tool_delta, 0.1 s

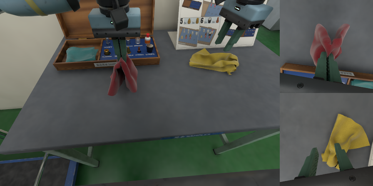R 291 224 382, 1 100 0, -24 1 97, 36. L -54 219 297, 1 100 -3, -100 1 -2, 3. Base. Head -4 53. Camera 355, 0 80 60, 100 0 0

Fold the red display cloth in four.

L498510485500502490501 B500500500
